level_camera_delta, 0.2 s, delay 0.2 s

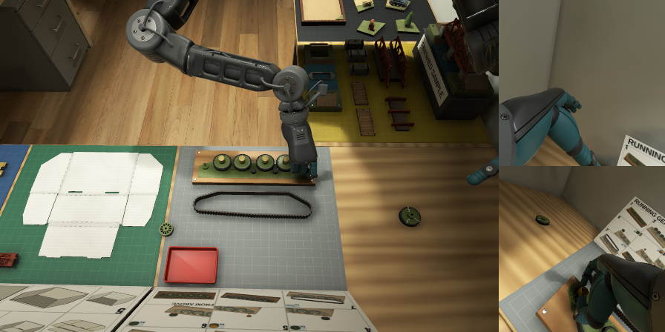R 116 712 426, -1 100 0, 23 0 -97, 9, tips 16 30 106, 22 64 107, 7 45 70, -11 42 62. L 334 377 167, -52 63 -58, -65 15 75, 96, tips 15 12 123, 21 -106 124, 4 -106 125, -13 -107 122. Base. Camera 748, -2 86 52, 100 2 0

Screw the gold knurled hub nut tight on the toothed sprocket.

R500500500500500500491t494509499i504490499m500500499r500500500 L500500500 B500500500
